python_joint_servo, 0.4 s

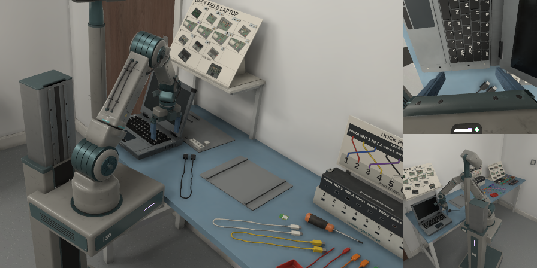R joints -90 35 17 103 -12 46 127, -56 493 88, -1 -2 -100, 24 97 -3, 110. Torso joints 490. Base. Camera 963 -824 1013, -47 74 -48, 82 57 8
arm.servo_j([-1.565, 0.603, 0.305, 1.790, -0.216, 0.804, 2.216])
arm.gripper.move(0.110)
torso.move(0.490)
base.move(0.000, 0.000, 0.000)

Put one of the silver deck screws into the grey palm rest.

arm.servo_j([-1.532, 0.578, 0.282, 1.806, -0.197, 0.813, 2.234])
arm.gripper.move(0.048)
